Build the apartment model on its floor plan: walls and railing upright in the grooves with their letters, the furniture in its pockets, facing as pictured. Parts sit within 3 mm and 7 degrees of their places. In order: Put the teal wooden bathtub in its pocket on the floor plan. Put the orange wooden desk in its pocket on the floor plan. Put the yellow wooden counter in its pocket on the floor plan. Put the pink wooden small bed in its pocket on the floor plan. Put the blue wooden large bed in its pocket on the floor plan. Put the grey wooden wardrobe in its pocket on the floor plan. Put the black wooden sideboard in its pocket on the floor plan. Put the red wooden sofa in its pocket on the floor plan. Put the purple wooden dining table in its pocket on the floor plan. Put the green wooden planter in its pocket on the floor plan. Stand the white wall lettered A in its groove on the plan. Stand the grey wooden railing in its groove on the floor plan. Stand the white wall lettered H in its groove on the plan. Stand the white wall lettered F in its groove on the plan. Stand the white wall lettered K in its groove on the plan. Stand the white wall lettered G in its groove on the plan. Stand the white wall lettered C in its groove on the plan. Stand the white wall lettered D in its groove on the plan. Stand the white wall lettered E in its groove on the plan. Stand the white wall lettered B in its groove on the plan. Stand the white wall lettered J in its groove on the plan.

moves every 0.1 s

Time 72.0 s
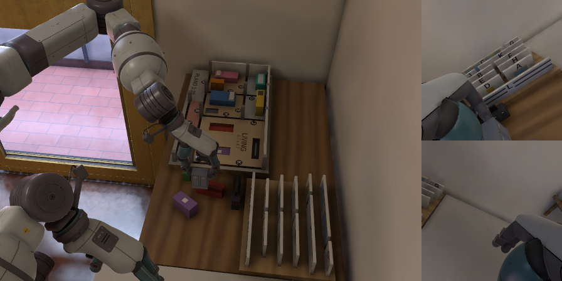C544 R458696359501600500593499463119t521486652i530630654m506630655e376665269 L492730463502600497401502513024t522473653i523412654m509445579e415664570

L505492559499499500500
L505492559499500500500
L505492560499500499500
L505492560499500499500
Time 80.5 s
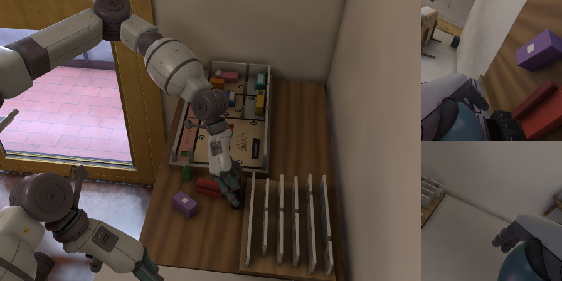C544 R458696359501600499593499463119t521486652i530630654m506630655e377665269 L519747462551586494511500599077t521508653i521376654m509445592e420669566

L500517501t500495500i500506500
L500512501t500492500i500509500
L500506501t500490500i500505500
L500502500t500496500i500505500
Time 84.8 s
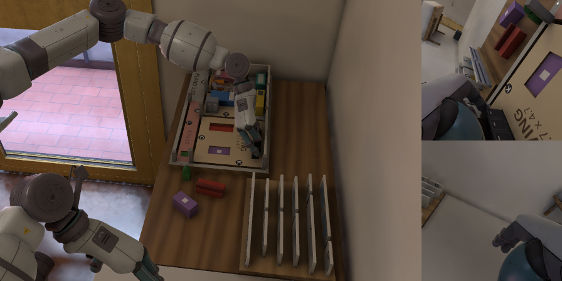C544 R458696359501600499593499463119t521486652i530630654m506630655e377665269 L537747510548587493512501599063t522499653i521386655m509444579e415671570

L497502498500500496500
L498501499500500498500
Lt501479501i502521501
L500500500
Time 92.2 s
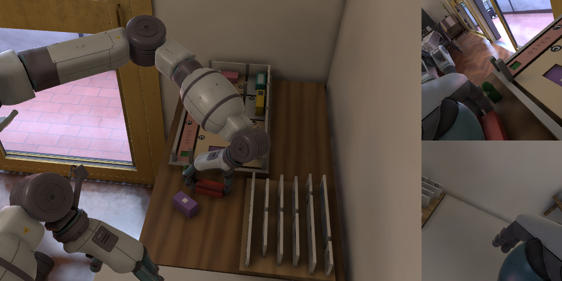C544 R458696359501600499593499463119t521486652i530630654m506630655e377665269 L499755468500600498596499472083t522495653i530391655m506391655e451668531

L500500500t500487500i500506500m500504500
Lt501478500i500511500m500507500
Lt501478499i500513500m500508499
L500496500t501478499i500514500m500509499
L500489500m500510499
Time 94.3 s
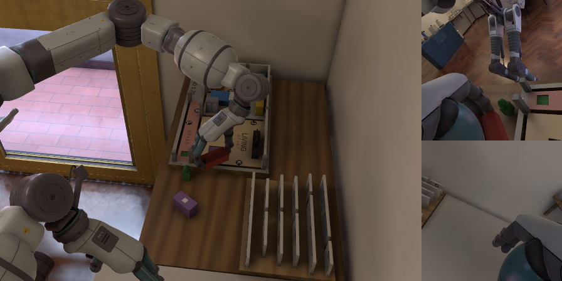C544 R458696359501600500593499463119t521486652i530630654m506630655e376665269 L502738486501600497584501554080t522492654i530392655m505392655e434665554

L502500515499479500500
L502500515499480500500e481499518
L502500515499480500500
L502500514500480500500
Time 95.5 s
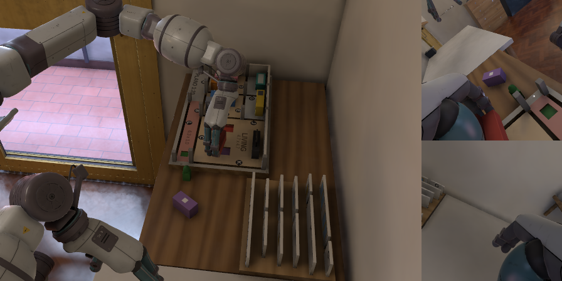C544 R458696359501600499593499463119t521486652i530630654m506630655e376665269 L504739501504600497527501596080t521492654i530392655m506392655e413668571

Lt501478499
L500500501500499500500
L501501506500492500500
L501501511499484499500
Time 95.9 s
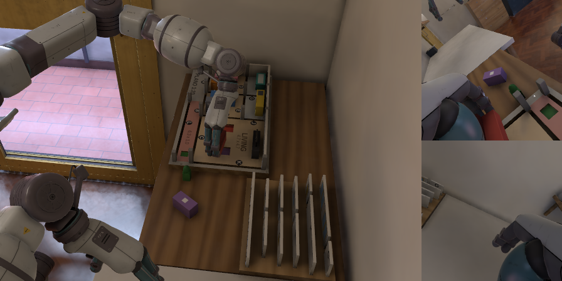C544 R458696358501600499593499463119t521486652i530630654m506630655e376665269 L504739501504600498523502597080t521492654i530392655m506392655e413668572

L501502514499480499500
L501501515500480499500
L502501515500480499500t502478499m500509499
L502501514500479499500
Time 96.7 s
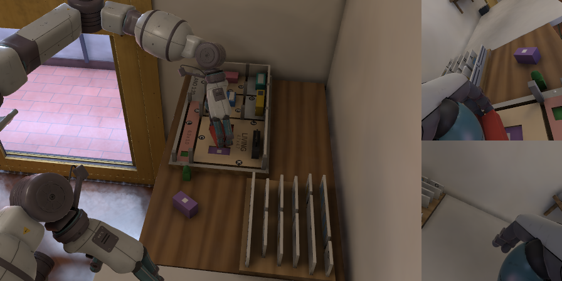C544 R458696359501600500593499463119t521486652i530630654m506630655e376665269 L506740513506600500467502594080t522492654i530392655m506392655e395670581

L501502514500479499500
L502502514500480499500
L502502514501480499500
Re500500501 L502502514501480499500e483505506
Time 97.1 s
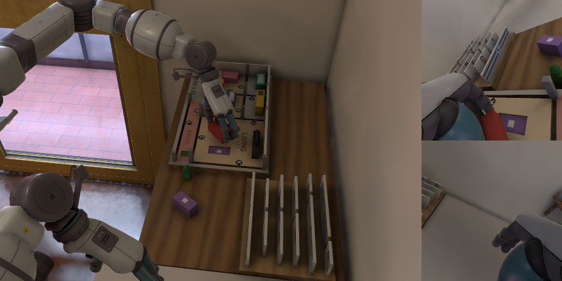C544 R458696359501600500593499463119t521486652i530630654m506630655e376665269 L506741519506600502441502581080t522492654i530392655m506392655e388670584

L502502514500480499500
L502502514500479499500
L502503514501479499500
L502503514501480499500
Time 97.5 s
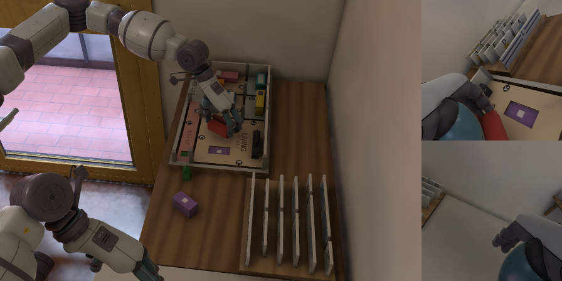C544 R458696359501600499593499463119t521486652i530630654m506630655e376665269 L507743525506600504421502561080t522492654i530392655m506392655e383671586

L502502514501480499500
L502503514501479499500
L502504514501480499500
L502504513501481499500
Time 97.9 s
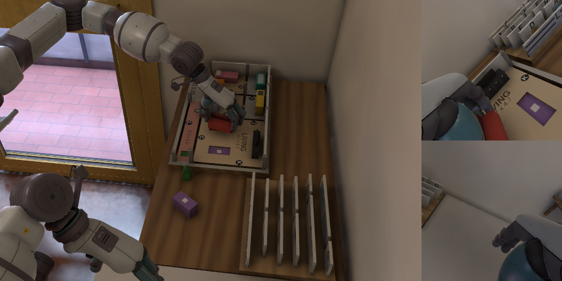C544 R458696358501600499593499463119t521486652i530630654m506630655e376665269 L508744531506600507407503536080t522492654i530392655m506392655e380671587

L502503512501483499500
L501504509500486499500
L501504507500489500500
L500505505501492500500
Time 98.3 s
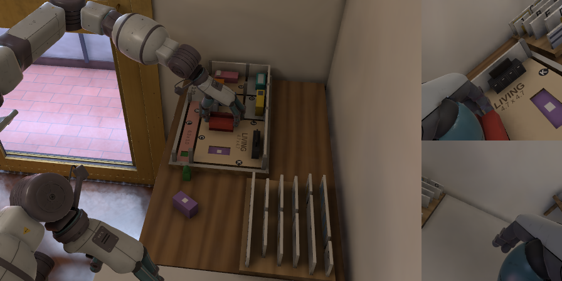C544 R458696359501600499593499463119t521486652i530630654m506630655e377665269 L509745535505600508401504516080t522492654i530392655m506392655e379671587

L501503503
hold
L500499500500500500500
hold
hold
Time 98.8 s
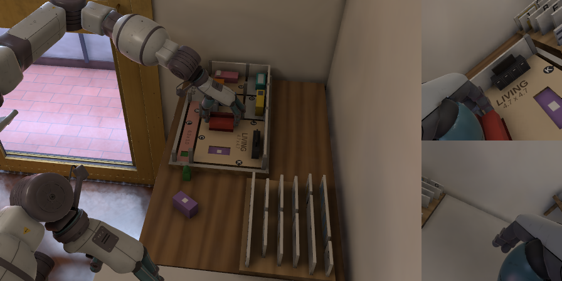C544 R458696359501600499593499463119t521486652i530630654m506630655e376665269 L509746536505600509401504512080t522492654i530392655m506392655e380671587

L500501500
L500504501499499500500
L499506501498499500500
L499506501
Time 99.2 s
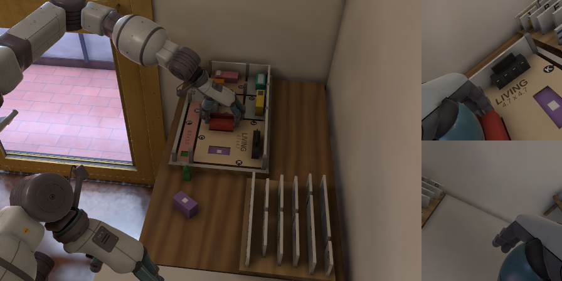C544 R458696358501600499593499463119t521486652i530630654m506630655e376665269 L509748536505600507401504512080t522492654i530392655m506392655e380671587

L499505500
L499503499
L499502498
L498501498e498503500
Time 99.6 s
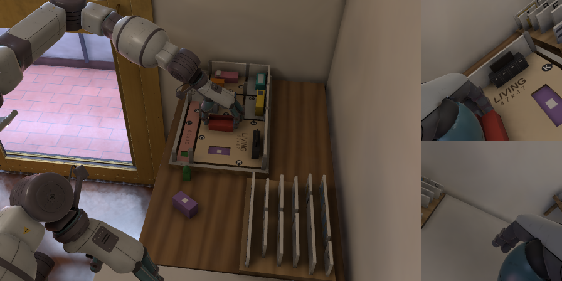C544 R458696358501600499593499463119t521486652i530630654m506630655e376665269 L508749536505600507401504512080t522492654i530392655m506392655e380671587

L498501499499500501500e499504499
L499502501497500502500
L500503502495500503500
L501504502495500503500t503479499
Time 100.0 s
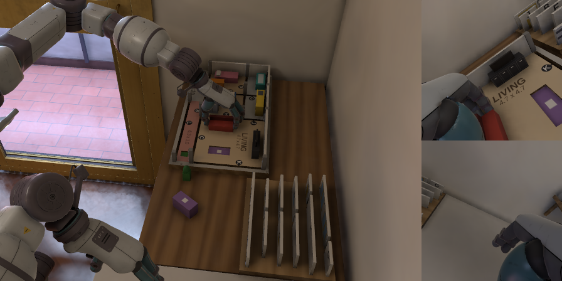C544 R458696359501600499593499463119t521486652i530630654m506630655e377665269 L508750536502600503401502511080t521491654i530392655m506391655e379672587

L502503502496500503500
hold
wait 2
L500501500t501486500i500509500m500506500
Lt500497500i500502500m500501500
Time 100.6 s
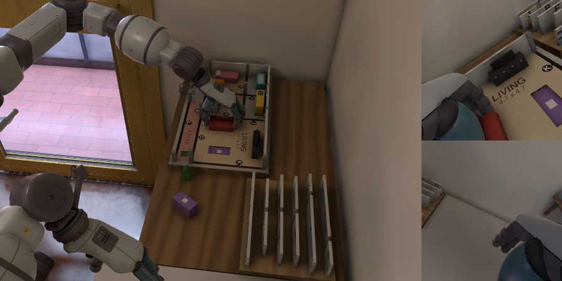C544 R458696358501600499593499463119t521486652i530630654m506630655e376665269 L508750536500600500401500512081t522493654i530391655m506391655e380672586

Lt500501500i500499500m500499500
hold
L500499500t500501500i500499500m500499500
L500497500i500499500m500499500
L500490500t500503500i500496500m500496500
L499482499t501500500i500499500m500499500
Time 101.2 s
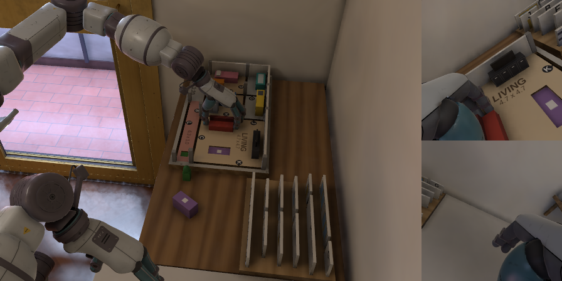C544 R458696359501600499593499463119t521486652i530630654m506630655e376665269 L508749536500600500401500511086t522495654i530389655m506389655e380672586

L498472493500501500500t500499500i500501500
L495468485500503500500
L492470472500506500500t499500500m500501500
L487476460500508500500
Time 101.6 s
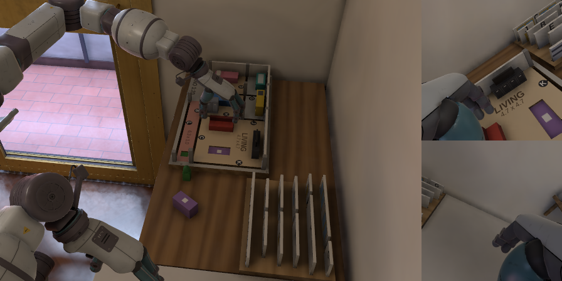C544 R458696359501600499593499463119t521486652i530630654m506630655e377665269 L506738531500600500401500515085t522494654i530390655m506389655e379671587

L485484452500510500500
L484490449500511500500
L483496447500511501500
L483498447500511501500
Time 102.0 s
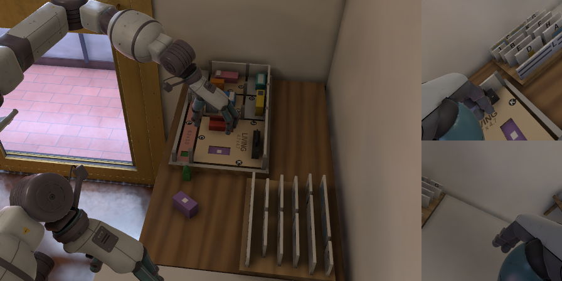C544 R458696358501600499593499463119t521486652i530630654m506630655e377665269 L500733511501600501404501529085t522495654i530390655m506389655e382670586

L482501447500511500500
L482502447499511500500
L482502447499511500500
L483502447500511501500
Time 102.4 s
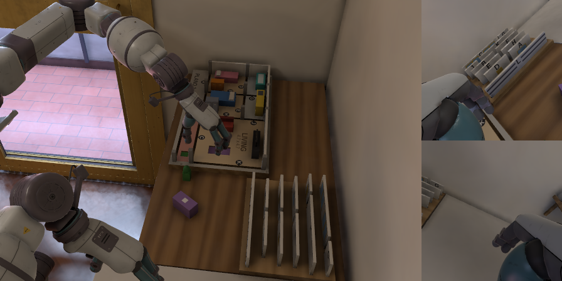C544 R458696359501600499593499463119t521486652i530630654m506630655e377665269 L493733489501600501410501543085t522495654i530390655m506389655e390670583

L483503448500511501500
L483504448500511500500e529497488
Re500498500 L482507448499511500500e529495486
L483508449499511500500e532495483
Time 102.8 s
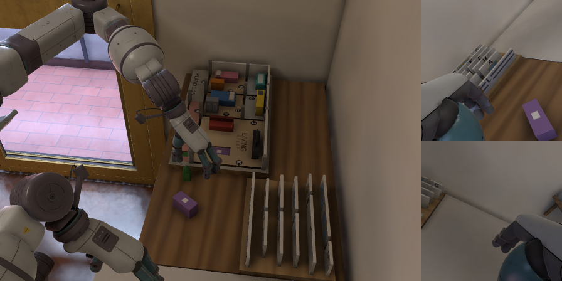C544 R458696358501600499593499463119t521486652i530630654m506630655e376664269 L486735468501600501418500557085t522495654i530390655m506389655e401669578

L484513453500510500500e531498483
L487517459500509500500e529499483
L491519472499506500500
L495517486499503500500
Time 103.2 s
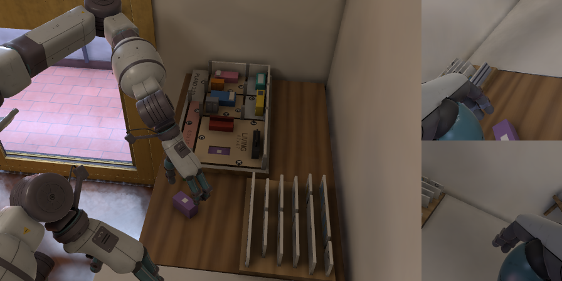C544 R458696358501600499593499463119t521486652i530630654m506630655e376665269 L481741451501600501425500566085t522495654i530390655m506389655e413668571

L497511496
L499504499
hold
hold
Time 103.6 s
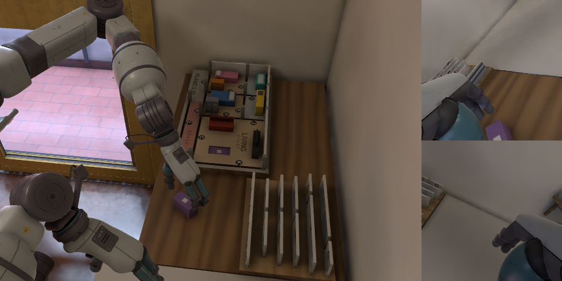C544 R458696359501600499593499463119t521486652i530630654m506630655e376665269 L481744450501600501425500567085t522495654i530390655m506389655e414669571

hold
L501504501
L501510501500501500500
L501516500
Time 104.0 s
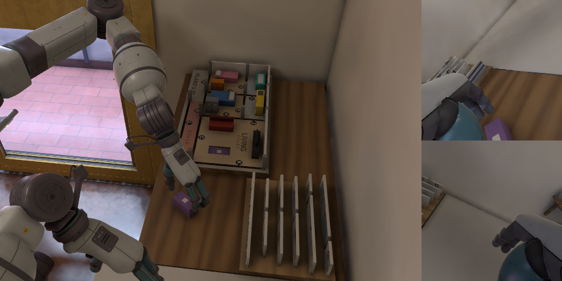C544 R458696359501600499593499463119t521486652i530630654m506630655e376665269 L481746451501600501426500567085t522495654i530390655m506389655e414669571

L500518500m500502500
L500516500t500496500i500504500m500505500
L500512500t500493500i500507500m500508500
L500507500t500490500i500510500m500510500
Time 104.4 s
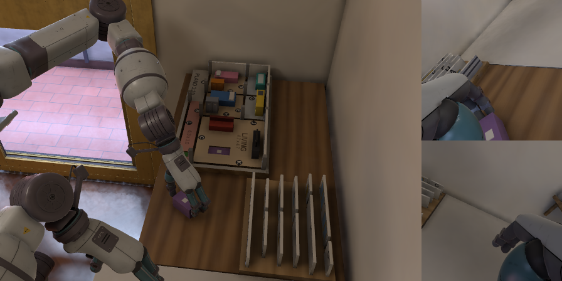C544 R458696358501600499593499463119t521486652i530630654m506630655e376665269 L481752450501600501426500567075t522490654i530395655m506395655e415671570

Lt500491500i500504500m500505500
Lt500497500i500504500m500504500
Li500502500m500501500
Lt500490499i500508499m500504499
Lt500481498i500512499m500506499
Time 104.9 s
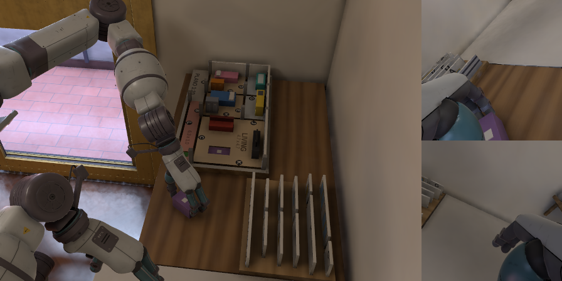C544 R458696359501600499593499463119t521486652i530630654m506630655e376665269 L481752450501600501426500567068t522487653i530399655m506399655e415671570

Lt501480498i500513499m500507499
L500496500t501478497i500515498m500510498
L500489501
L503478505500498500500t501479498
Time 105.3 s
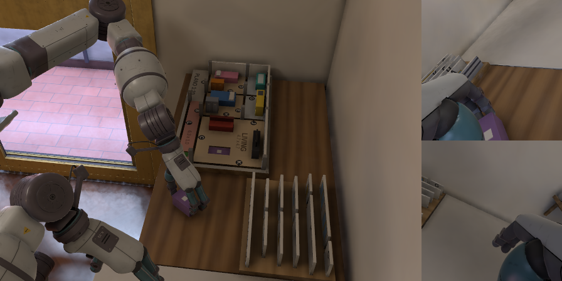C544 R458696358501600499593499463119t521486652i530630654m506630655e376665269 L481750451501600501426500567066t522487653i530400654m506400654e415670570

L506468513501496500500t501480498i499513499m500508499
L511465525501492499500t501481498i499512499
L517469537501488498500t501482498i500511499m500507499
L522478547501485498500
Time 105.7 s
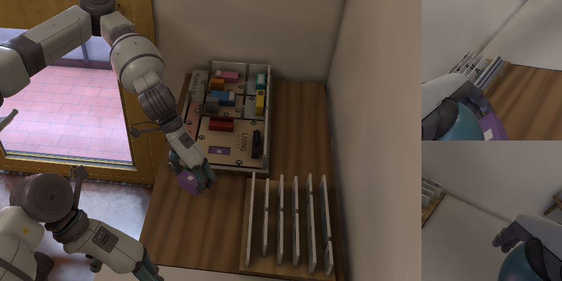C544 R458696358501600500593499463119t521486652i530630654m506630655e376665269 L486737462503600502418501557067t522487653i530400655m506400654e408669575

L525485552501484498500t501483499i500511499
L525491554502483498500i500510499
L525495555502483498500t501484499
L525499554502483498500m500506499
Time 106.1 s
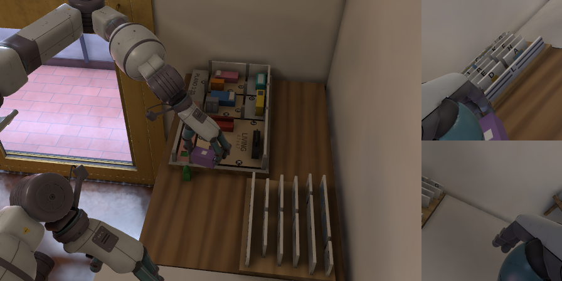C544 R458696358501600500593499463119t521486652i530630654m506630655e376665269 L496733484504600504407502537067t522487653i530400655m506400654e397669580

L525503554503483498500
L524509551503483498500t501483499
L521517546502485498500
L516522533502489499500
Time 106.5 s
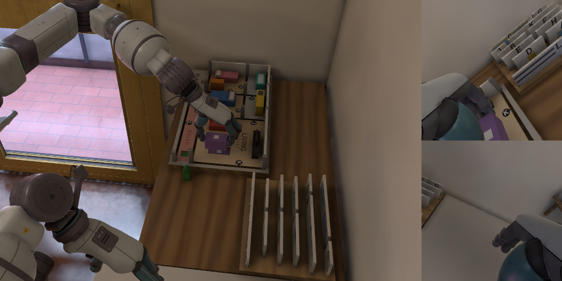C544 R458696359501600499593499463119t521486652i530630654m506630655e376665269 L505738504505600507401504516067t522487653i530400655m506400654e392670582

L509523519
L504518507501498499500
hold
hold
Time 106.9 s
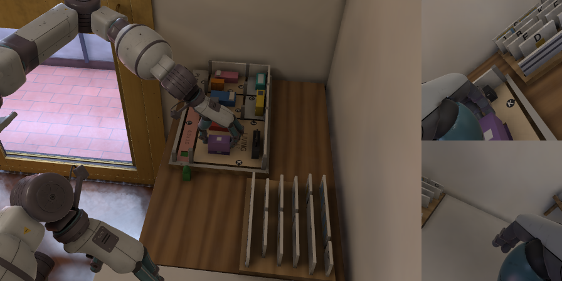C544 R458696358501600499593499463119t521486652i530630654m506630655e376665269 L507744507505600508401504512067t522487653i530400655m506400654e393670582

hold
hold
L500501499
L500503499
L500505499501500500500
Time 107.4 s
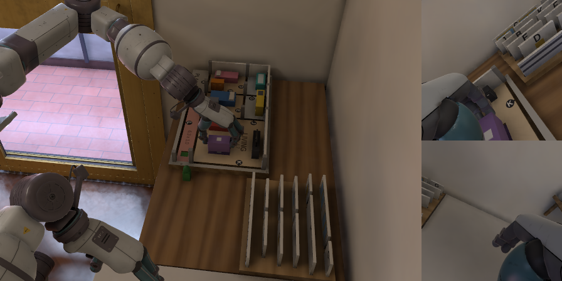C544 R458696359501600499593499463119t521486652i530630654m506630655e376665269 L507744507505600508401504512067t522487653i530400655m506400654e393670582

L500505499
L500506499
L500505499
L499503499
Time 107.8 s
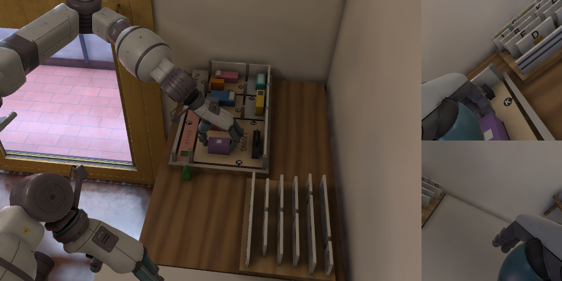C544 R458696359501600499593499463119t521486652i530630654m506630655e376665269 L507746507505599509401504512067t522487653i530400655m506400654e394671582

L498501499
L497501499
L498501499499500501500
L500502501496500503500
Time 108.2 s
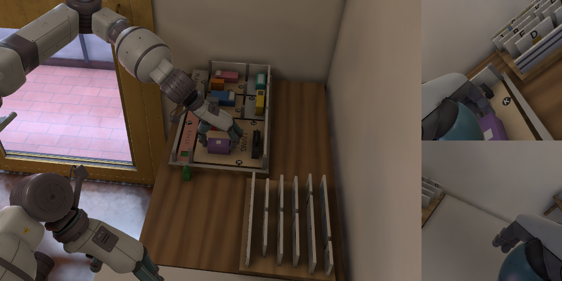C544 R458696359501600499593499463119t521486652i530630654m506630655e376665269 L506747506505599509401504512067t522487653i530399654m506399654e394671582

L502504502494500504500
L502504504494500504500t502483499i499511499m501508499
L502502503496500503500
hold
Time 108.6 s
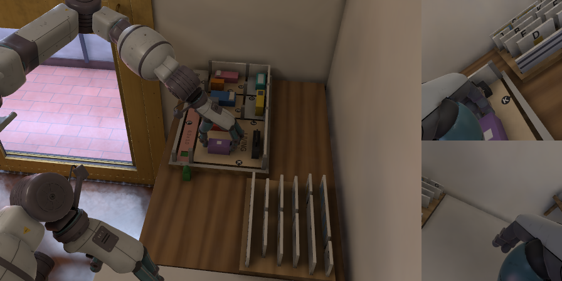C544 R458696359501600499593499463119t521486652i530630654m506630655e376665269 L507748507500600502401500512067t522487653i529400654m506399654e393671582

L501500500
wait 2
L500501500t500486499i500509499m500506499
Lt500495500i500503500m500502500
Lt500501500i500499500m500499500
hold
L499499500i500499500m500499500
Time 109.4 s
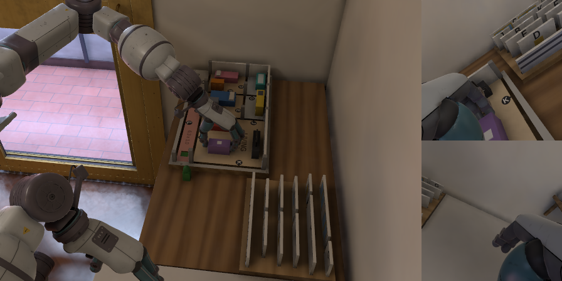C544 R458696358501600499593499463119t521486652i530630654m506630655e376665269 L507748507500600502401500512070t522489653i530398654m506398655e393671582

L499497500t500501500i500499500m500499500
L499490499t500502500i500497500m500497500
L498481497499500500500t499500500i501500500m500502500
L492473492497500500500m500506500
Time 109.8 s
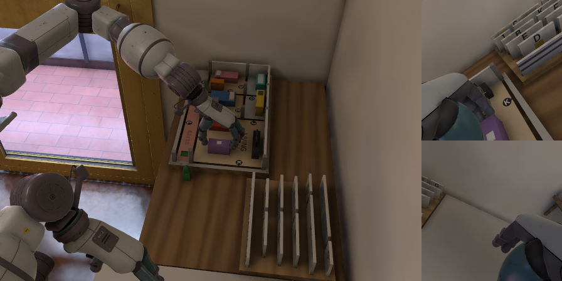C544 R458696359501600499593499463119t521486652i530630654m506630655e376665269 L506744507500600501401500512073t522490653i530396654m506397655e393670582

L485470486495500500500i500501500m500510500
L474475476493499501500m500511500
L467483468491500502500m500507500
L462493463489500502500t500491500i500506500m500500499
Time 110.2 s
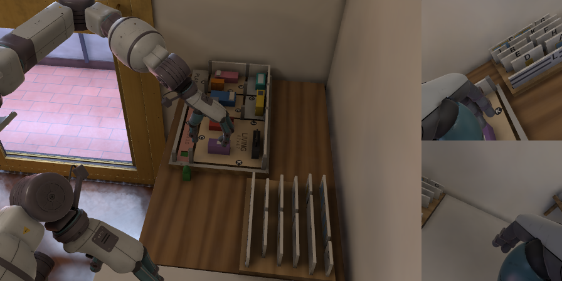C544 R458696359501600499593499463119t521486652i530630654m506630655e376665269 L497735498499600492401500512066t521489653i530397654m506409655e388669584

L461502464488500502500t500499500i500502500m500501500
L464512467489500502500t500497500i500504500m500504500
L471518473491500502500t500496500i500505500m500504500
L482521483494500501500t500492500i500509500m500503500
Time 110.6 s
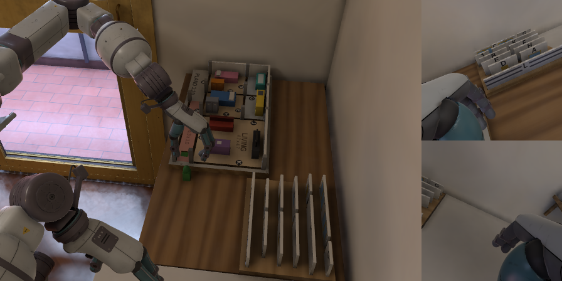C544 R458696359501600500593499463119t521486652i530630654m506630655e376665269 L483738484497598478401500512057t521485653i530402655m506412654e383669586

L491519491t500490500i500510500
L497512497t500489500i500505500m500501500
Lt500495500i500504500
L500500500499500500500t500496500
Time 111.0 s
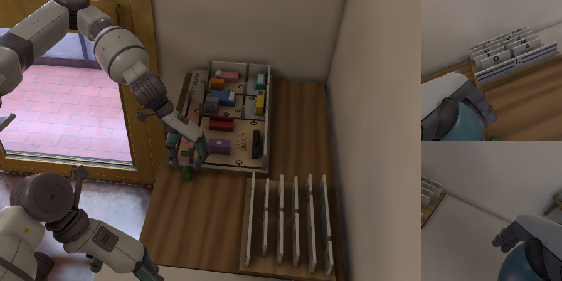C544 R458696359501600499593499463119t521486652i530630654m506630655e376665269 L481743481497597476401500512041t521473654i530411655m506413654e383669586

Lt500495499i500505500m500503500
Lt501487497i500509498m500505499
L500504501t500499500i501500500m499500500
Re500500501 L500509501i500497501m500498501e500504500
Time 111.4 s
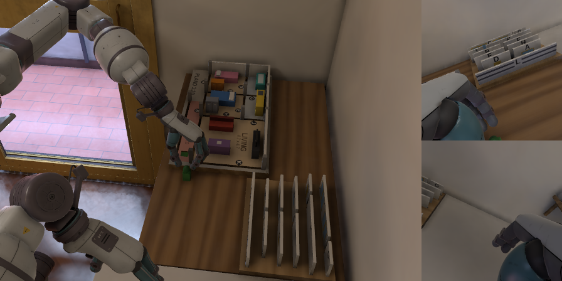C544 R458696359501600499593499463119t521486652i530630654m506630655e376665269 L481743481497597475401500512027t522465652i530418653m506416654e383669586

L500516501i500495501
L501521501m500499500
L499524501t500497500i500504500m500504500
L500519500t500493500i500508500m500508500
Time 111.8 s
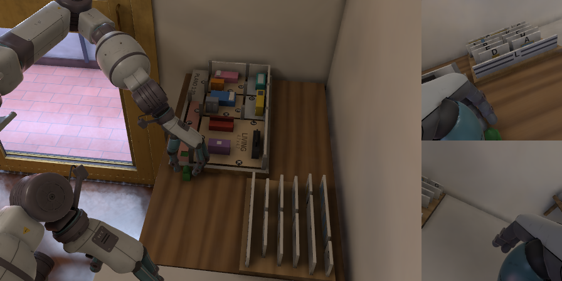C544 R458696359501600499593499463119t521486652i530630654m506630655e376665269 L481751482497597475401500512035t521470653i530414655m506414655e385671585

L500511500t500490500i500511500m500510500
Lt500496499i500502499m500501499
Lt501490497i500505498m500502498
Lt501483495i500509497m500504498
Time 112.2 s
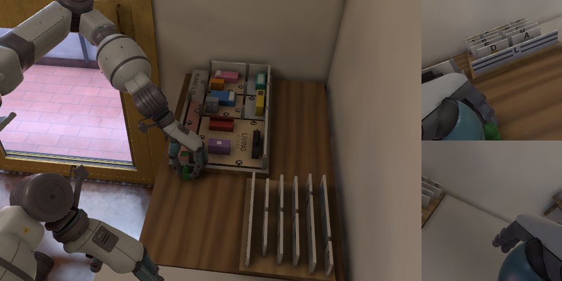C544 R458696359501600499593499463119t521486652i530630654m506630655e376665269 L481754482497597475401500512021t522462653i530421654m506420654e385671585

Lt502481494i499513496m500507497
Lm500507498
hold
L500499500t502483495
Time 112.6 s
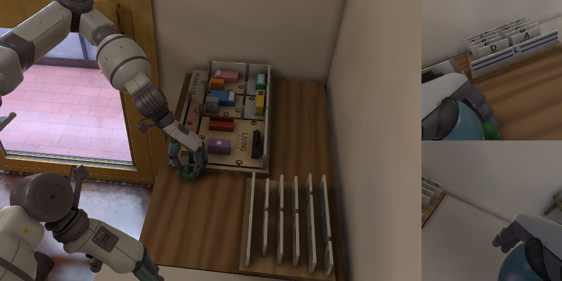C544 R458696359501600499593499463119t521486652i530630654m506630655e376665269 L481754482497597475401500512019t521460652i529422654m505421654e385671585

L500493500
L500484500
L500470500
L500459502
